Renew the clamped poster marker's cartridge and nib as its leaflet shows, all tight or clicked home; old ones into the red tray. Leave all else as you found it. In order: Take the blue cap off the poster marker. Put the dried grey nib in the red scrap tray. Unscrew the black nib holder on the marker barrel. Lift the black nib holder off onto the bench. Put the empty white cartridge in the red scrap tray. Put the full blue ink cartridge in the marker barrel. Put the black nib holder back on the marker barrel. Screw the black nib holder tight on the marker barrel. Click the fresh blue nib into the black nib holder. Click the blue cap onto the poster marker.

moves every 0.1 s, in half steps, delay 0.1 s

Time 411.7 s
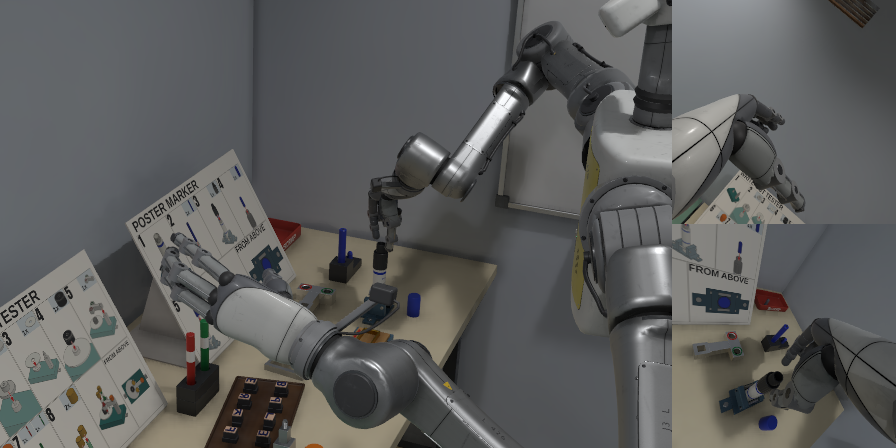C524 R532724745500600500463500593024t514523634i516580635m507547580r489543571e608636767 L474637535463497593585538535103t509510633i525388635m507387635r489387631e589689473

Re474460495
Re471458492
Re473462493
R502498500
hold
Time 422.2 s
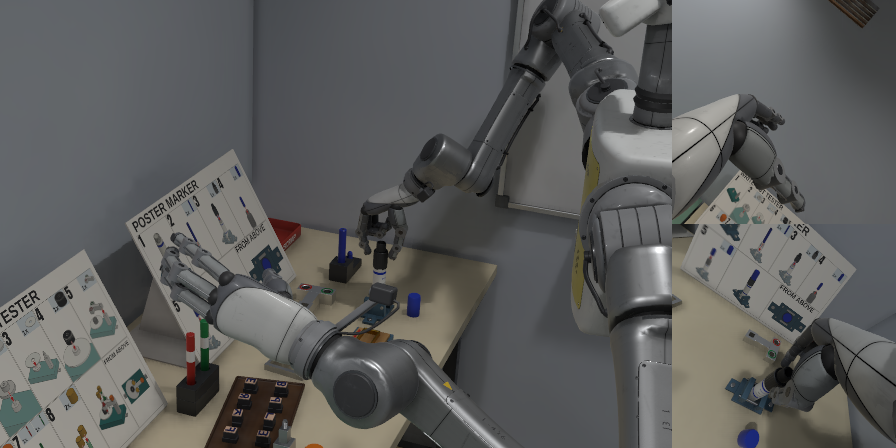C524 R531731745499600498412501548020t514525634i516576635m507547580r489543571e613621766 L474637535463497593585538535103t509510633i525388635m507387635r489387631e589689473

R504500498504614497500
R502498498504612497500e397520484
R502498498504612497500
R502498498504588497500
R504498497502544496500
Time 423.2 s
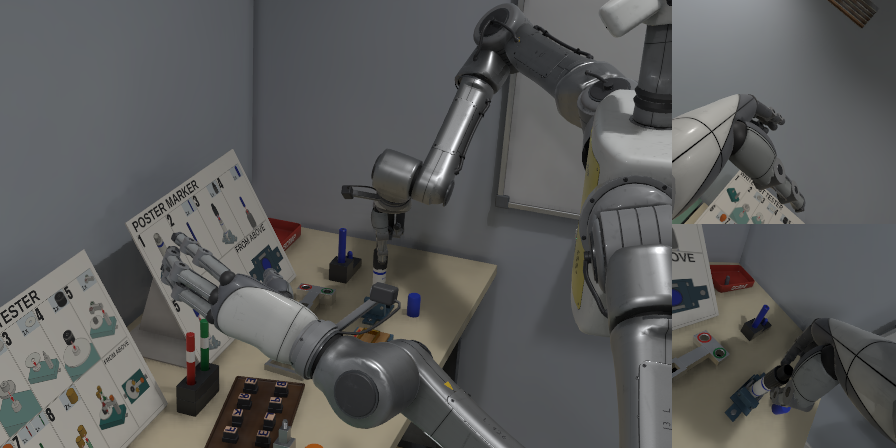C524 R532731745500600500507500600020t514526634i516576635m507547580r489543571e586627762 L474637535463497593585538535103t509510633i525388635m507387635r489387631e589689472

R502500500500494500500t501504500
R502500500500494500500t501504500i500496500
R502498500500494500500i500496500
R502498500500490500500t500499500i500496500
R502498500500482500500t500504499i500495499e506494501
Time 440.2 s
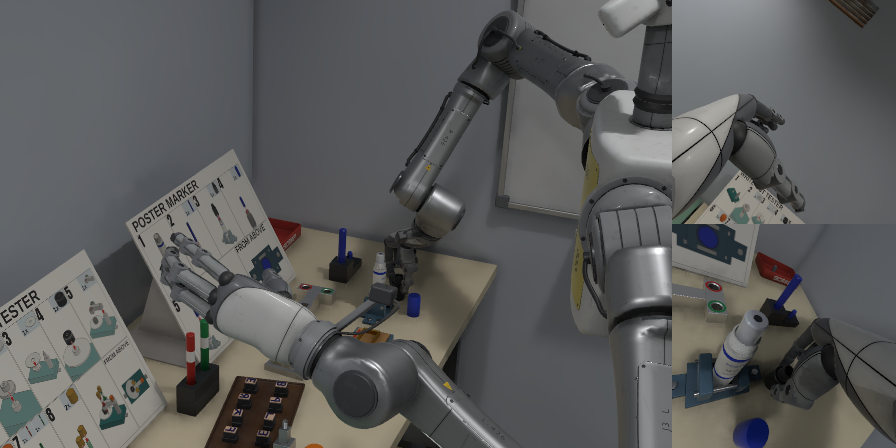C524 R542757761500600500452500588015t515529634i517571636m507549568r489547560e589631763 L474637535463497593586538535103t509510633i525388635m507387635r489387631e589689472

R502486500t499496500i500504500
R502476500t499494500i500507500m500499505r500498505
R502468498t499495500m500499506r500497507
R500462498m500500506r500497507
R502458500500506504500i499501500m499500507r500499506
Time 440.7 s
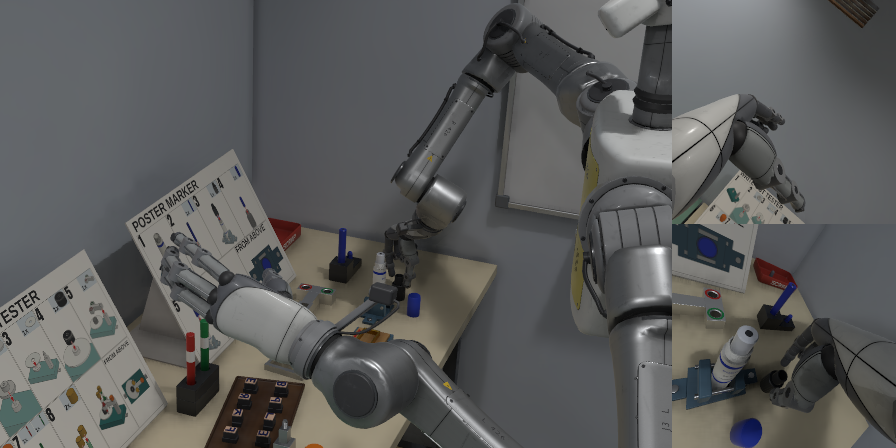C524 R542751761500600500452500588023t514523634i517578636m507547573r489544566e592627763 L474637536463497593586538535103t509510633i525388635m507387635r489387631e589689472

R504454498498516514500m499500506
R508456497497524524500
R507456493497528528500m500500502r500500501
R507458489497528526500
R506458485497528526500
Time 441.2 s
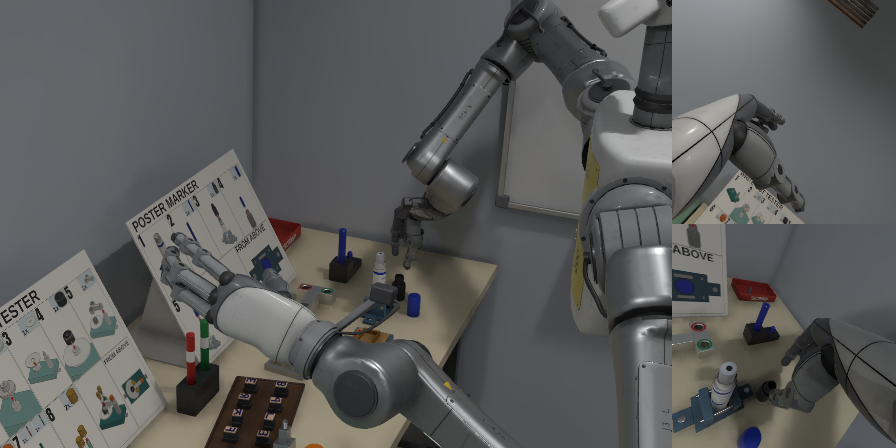C524 R543739760483599500470495595024t514523634i516579636m507547579r489544571e601622765 L474637536463496593585538535103t509510633i525388635m507387635r489387631e589689472

R506460481497528528500
R507464475497526526500e504496500
R508468471497526526500
R506472466497528526500
R505476462497528528500
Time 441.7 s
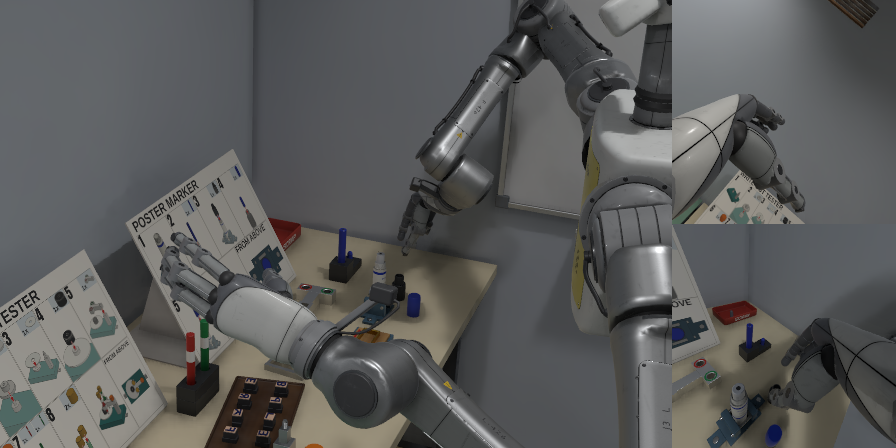C524 R543729754460592504496494600024t514523634i516579636m507547580r489544571e605621765 L474637535463497593586538535103t509510633i525388635m507387635r489387631e589689472

R503480458497528528500
R501488456497528526500
R495496457497528526500
R494504465497522522500
R496504481
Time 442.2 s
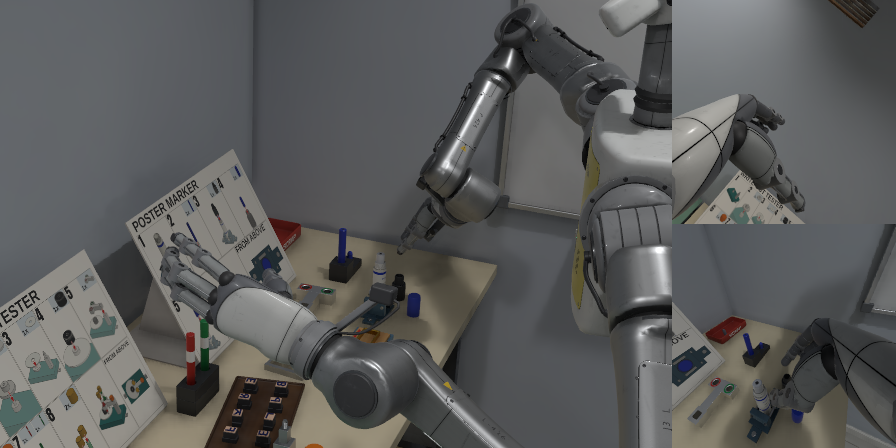C524 R542725743442580514523499597024t514523634i516579636m507547580r489544571e596628764 L474637535463497593586538535103t509510633i525388635m507387635r489387631e589689473

hold
R502498500
hold
R494506503t501503500i500496500
R479518506t501505500i500494500
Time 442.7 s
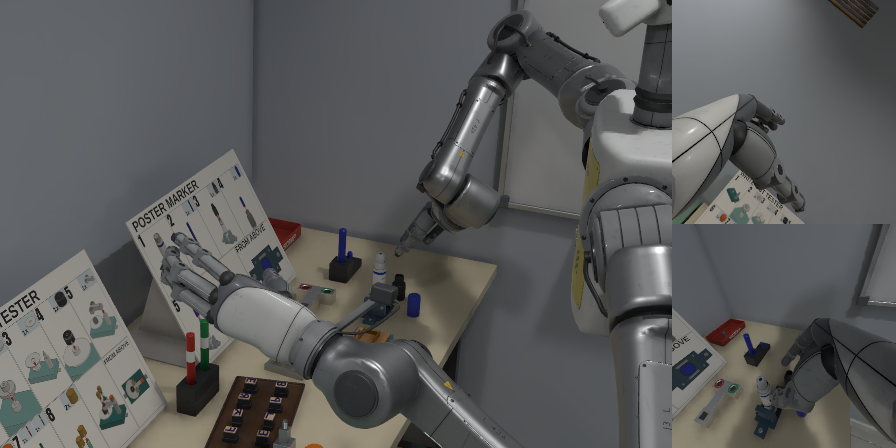C524 R542726742440578516525500597024t514523634i516579636m507547580r489544571e593631764 L474637535463497593585538535103t509510633i525388635m507387635r489387631e589689472

R469528508t501505500i500494500e471516492
R467530510t501504500i500494500e467520492
R471524509t501504500i500494500e474518495
R481516506i500494500e485510494
R492508503t501504500i501493500
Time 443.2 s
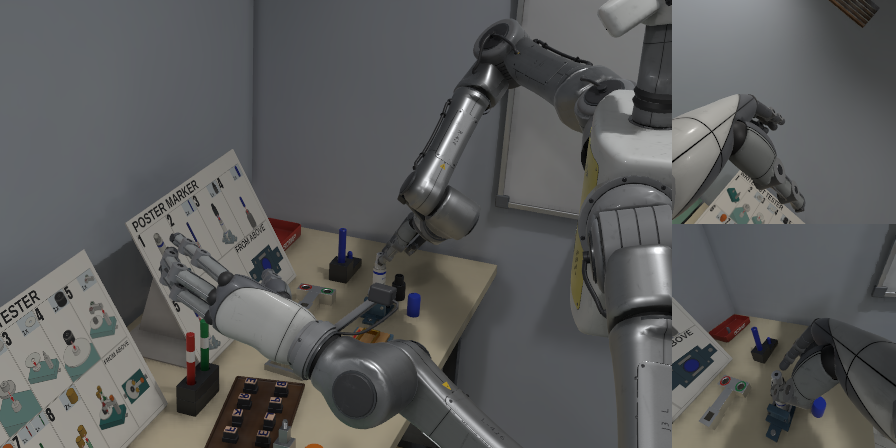C524 R534732744440578516525500597014t515529634i516571636m507547580r489544571e587635762 L474637535463497593586538535103t509510633i525388635m507387635r489387631e589689472

Rt501504500i501493500
R502500500t501504500i501493499
Rt500504500i500493499
Rt500499500i500498499
Rt501511497i502487496m500500499r500500499
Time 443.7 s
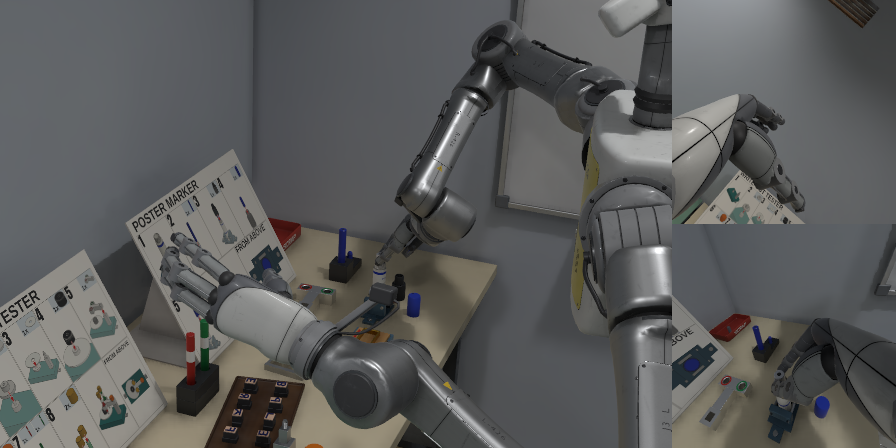C524 R533733745440578516525500597005t516534634i517563636m507547580r489544571e586635762 L474637535463497593586538535103t509510633i525388635m507387635r489387631e589689472

Rt502524491i504476489m500500496r500500497
Rt504533486i507467483
Rt503531486m500500497r500500497
R500494500t503530487i502467482m500500497r500500497
R500484500500502502500t504531487i506467483m500500497r500500497
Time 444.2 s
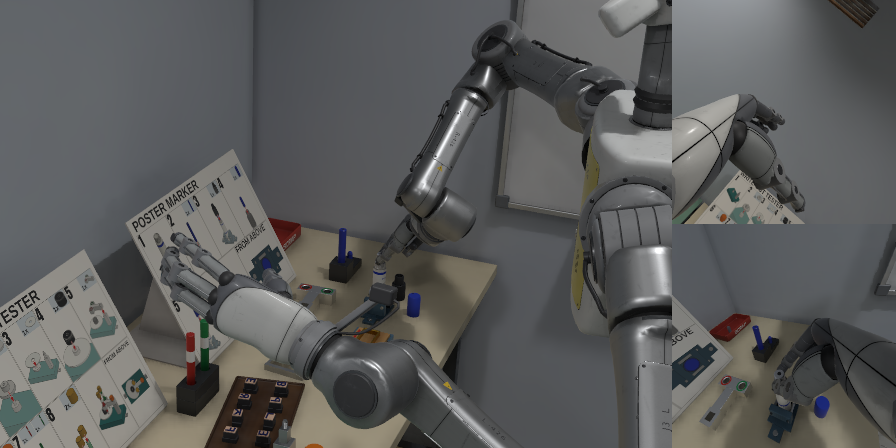C524 R533733745440578516525500597002t516536634i517561636m507547576r489544567e586635762 L474637535463497593586538535103t509510633i525388635m507387635r489387631e589689472

R502470498t504531486m500500497r500500497
R502456498t504531486m500500497r500501497
R502444498t504532486m500500497r500501497
R502434498t504532486m500500497
R502426500t504532486m500500497r500501498
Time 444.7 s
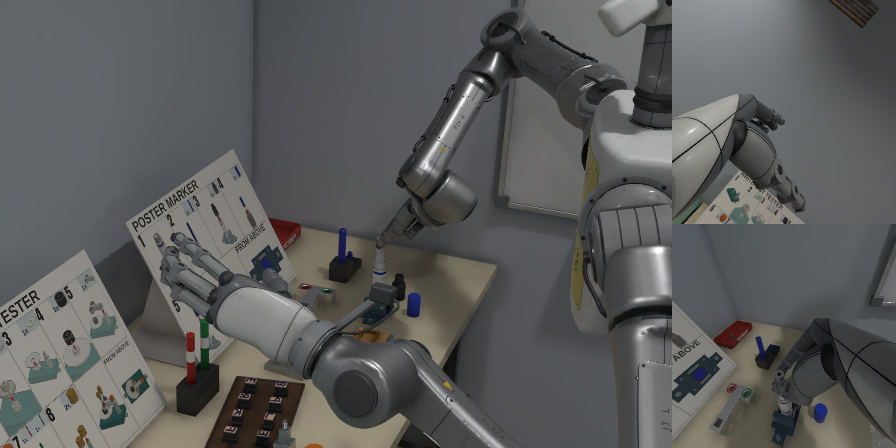C524 R532723745439578516526500597002t516536634i517561635m507548571r489545562e590630763 L474637536463497593586538535103t509510633i525388635m507387635r489387631e589689472

R502424500t504532486m500501497
R495432507504494497500t504532486r500501499
R479448526509484489500t504532486r500501499
R465464540514478484500t504532486
R458478549516474482500t504532486e514476498
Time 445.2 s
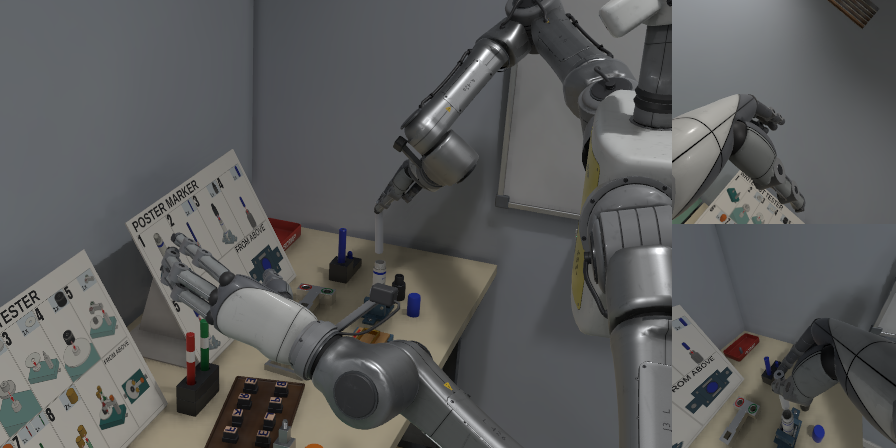C524 R530707747442580516521496598003t516536634i517561635m507549568r489546561e599618764 L474637535463496593585538535103t509510633i525388635m507387635r489387631e589689472

R455490553518472484500t504532486e504482497
R453496555518472484500t503532486
R453500555518474482500t503532486
R455502555518474482500t503532486
R455506553516472484500t503532486
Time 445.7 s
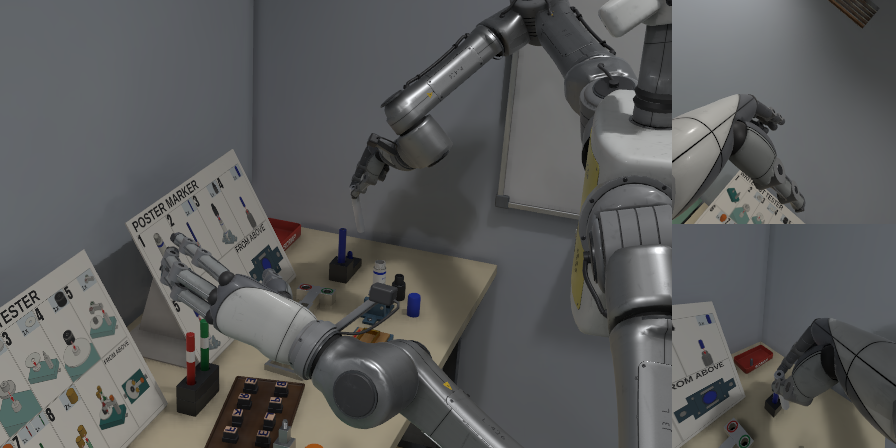C524 R517705763454587516491477597003t516536634i517561635m507549568r489546560e601614763 L474637535463497593586538535103t509510633i525388635m507387635r489387631e589689472

R455508553516472484500t503532486
R453510553518474482500t503532486
R454512551518474482500t503532486
R456516551518472482500t503532486
R456518549518472484500t503532486
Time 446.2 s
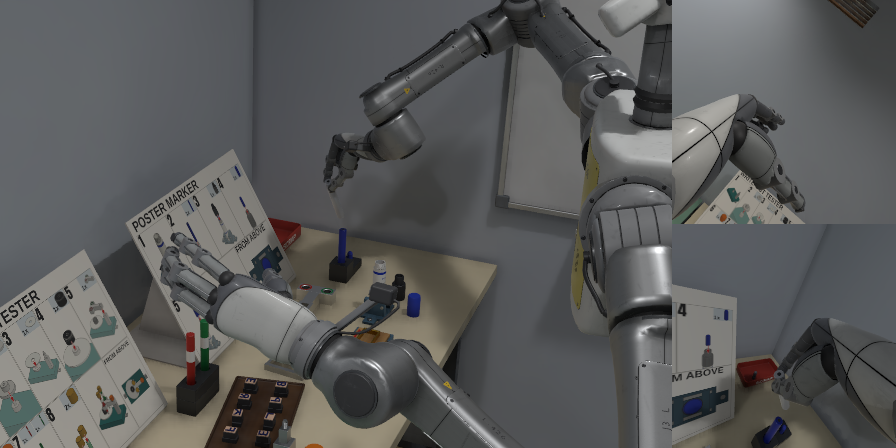C524 R504708777465591520463467587003t516536634i517561635m507549568r489546560e597615763 L474637536463497593586538535103t509510633i525388635m507387635r489387631e589689472

R456518549518474484500t503532486e459508491
R456522549518474482500t503532486
R456524549518472482500t503532486
R458526547516472484500t503532486
R460528548516474484500t503532486
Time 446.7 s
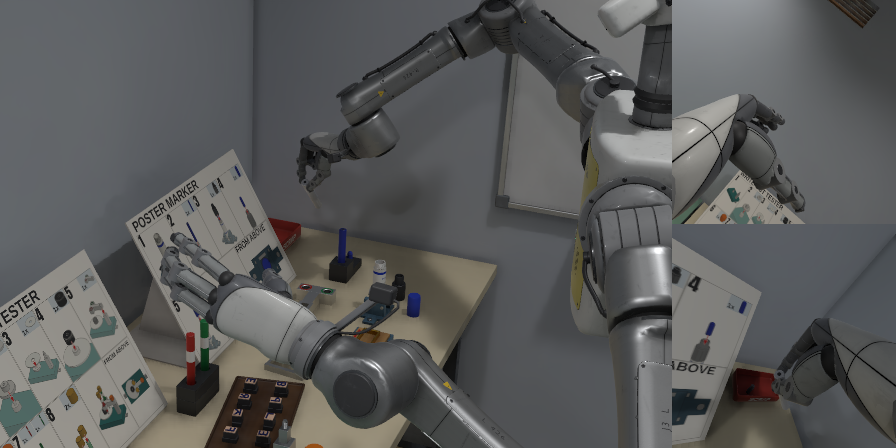C524 R492714791474593527437463568003t516536634i517561635m507549568r489546560e587617761 L474637535463497593586538535103t509510633i525388635m507387635r489387631e589689472

R460532546518474482500t503532486
R460538544518472482500t503532486
R461540540518472482500t503532486
R465544538518474484500t503532486e444552477
R467548536518474484500t503532486e454566478
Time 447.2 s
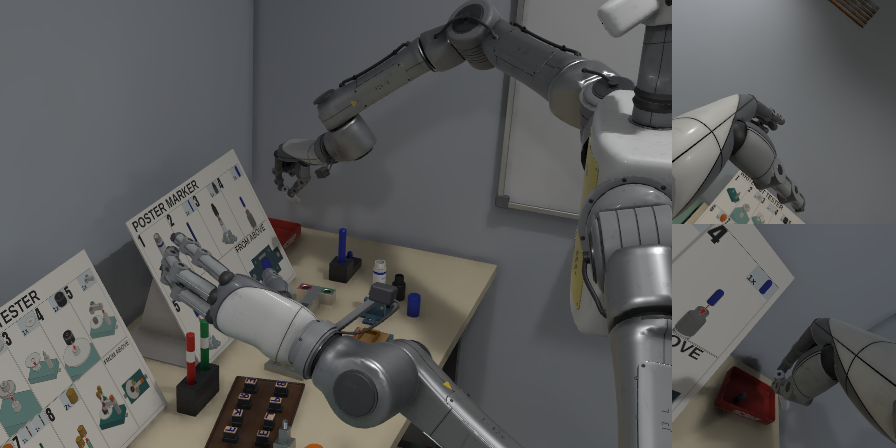C524 R481724803482592536417467544003t516536634i517561635m507549568r489546560e573624756 L474637536463497593586538535103t509510633i525388635m507387635r489387631e589689472

R474556533518474482500t503532486e451572474
R477560527518474482500t503532486e438574460
R481564520516474484500t503532486e435580452
R486566512516474484500t503532486
R491560505514478488500t503532486
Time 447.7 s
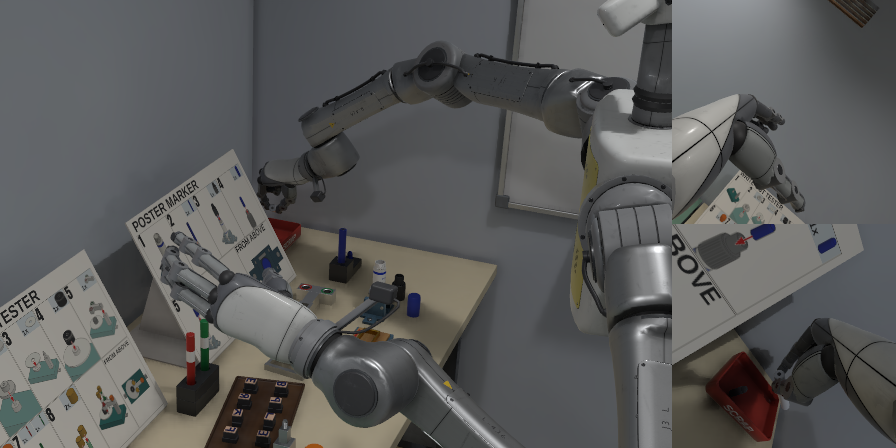C524 R475739812488588546404477518003t516536634i517561635m507549568r489546560e558641747 L474637536463497593586538535103t509510633i525388635m507387635r489387631e589689472

R496550500509488493500t503532486
R502540498t503532486
R504528497t503532486
R504516497t503532486
Rt503532486
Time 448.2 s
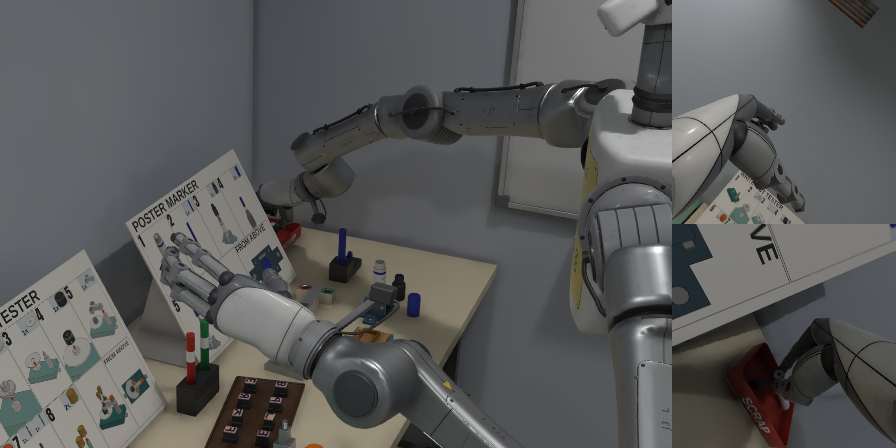C524 R474751812488586550402481509003t516536634i517561635m507549568r489546560e552658738 L474637535463497593586538535103t509510633i525388635m507387635r489387631e589689472

R502500496t503532486
Rt503532486
Rt503532486
Rt502532486
Rt502532486
R508496499t502532486
Rt502532486
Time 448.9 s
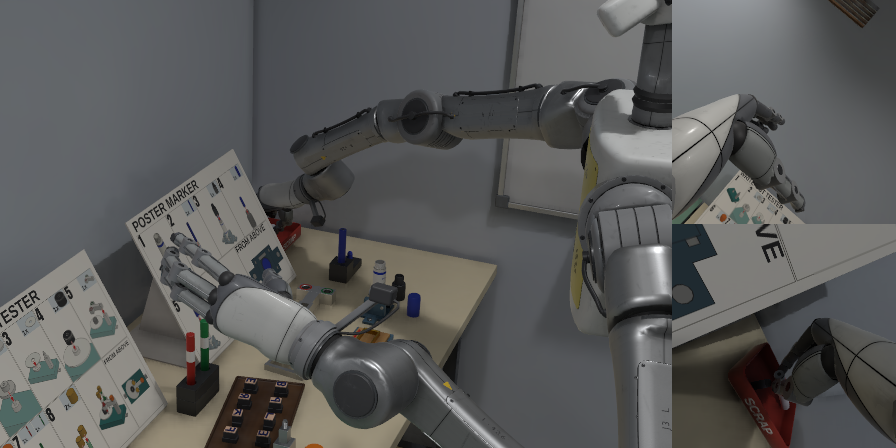C524 R473751812488586550402481509003t516536634i517561635m507549568r489546560e552660737 L474637535463497593586538535103t509510633i525388635m507387635r489387631e589689472

R506496497t502532486
Rt502532486
Rt502532486
Rt502526490i505474488
Rt501510497i502489496
Rt500499500i500501500
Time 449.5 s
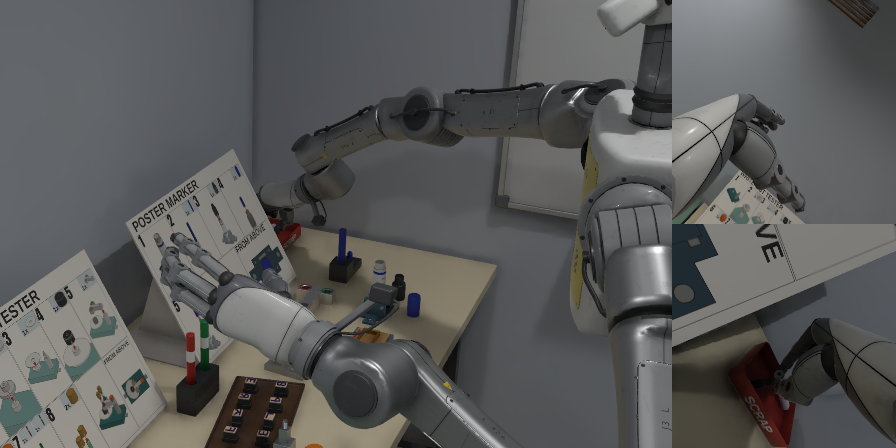C524 R474751812488586550402481509003t516535634i517561636m507549568r489546560e552659738 L474637535463497593586538535103t509510633i525388635m507387635r489387631e589689472

hold
hold
R504496498t500500499i500500499
R504492498t500498500i500502500
R504478497t499495500i499508500m500500502r500499503
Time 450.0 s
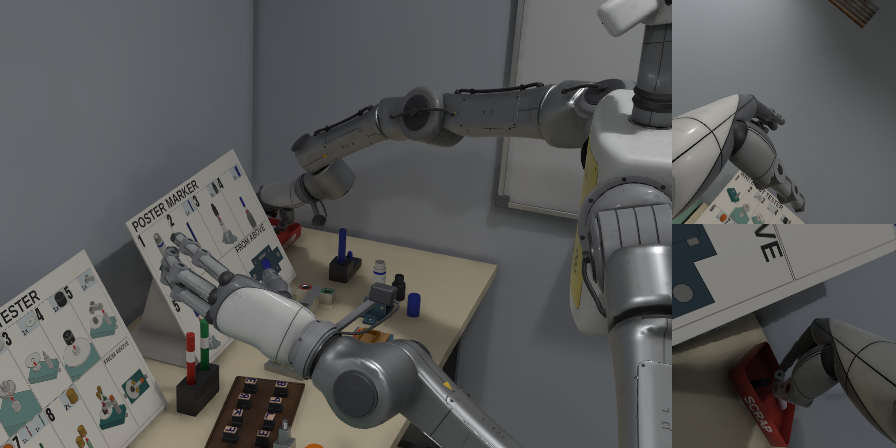C524 R474751812488586550402481509007t516533634i517563635m507549568r489546560e552659738 L474637535463497593586538535103t509510633i525388635m507387635r489387631e589689472

R506464497498502502500t499491500i499512500m500497505r500499506
R510454497493510509500t498490500i499512500m500499506r500499506
R517452496484520516500i500508500m500498505r500499506
R523452493479526520500t500498500i500504500m500500507r500499505
R528458487479526520500r500499504e565460548
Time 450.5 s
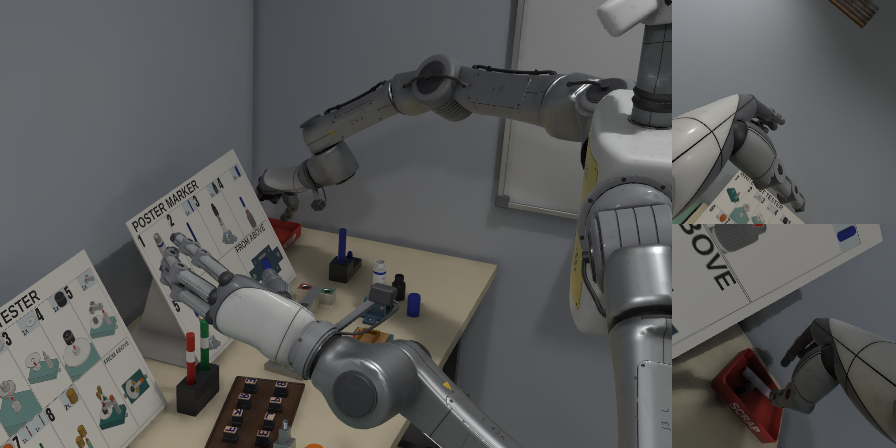C524 R475741812486588545406474521024t514522634i516578636m507546574r489544568e558647746 L474637535463496593586538535103t509510633i525388635m507387635r489387631e589689472

R532462482479526520500m500501504e571470545
R535464478479526520500m500501502e572482541
R539470480479526520500e572490535
R541474479479526520500
R543480477479526520500
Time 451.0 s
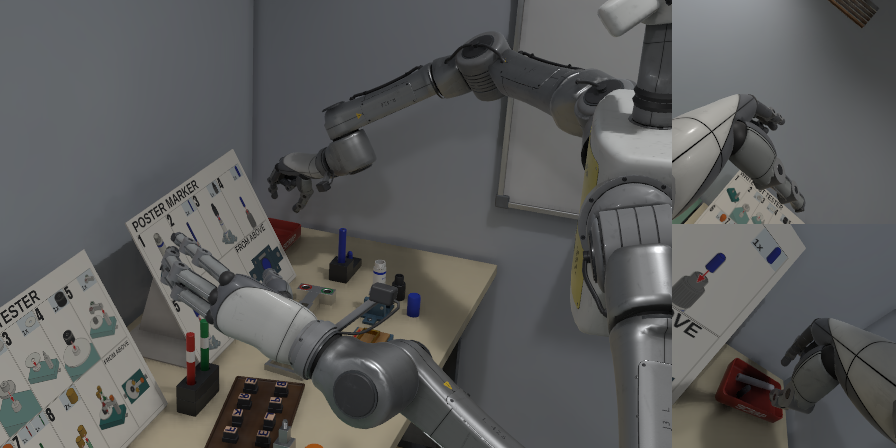C524 R483732806479592533420465549024t514523634i516579636m507547580r489544571e579640759 L474637536463497593586538535103t509510633i525388635m507387635r489387631e589689472

R543482477479526520500
R543486477479526520500
R545486477479528520500
R545490475481528520500
R546492473482526518500
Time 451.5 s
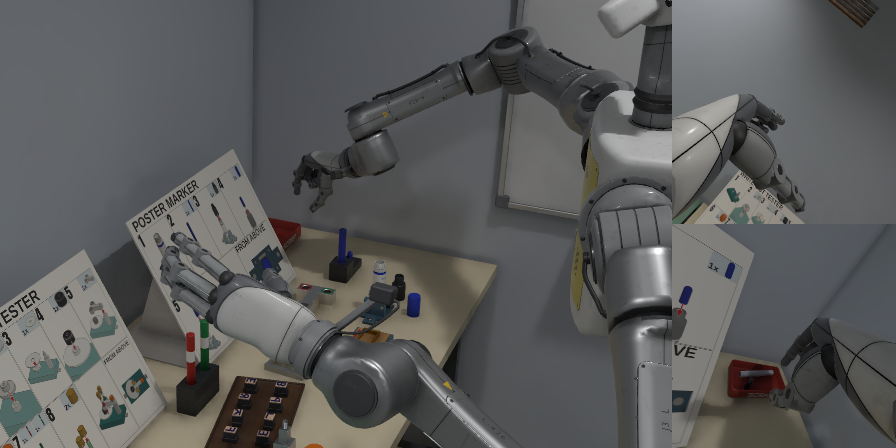C524 R494727800468592522443463573024t514523634i516579636m507547580r489544571e594638764 L474637536463497593586538535103t509510633i525388635m507387635r489387631e589689472

R546494473480526518500
R545494475479526520500
R546498473479526520500
R546498473479526520500
R546498473479528520500
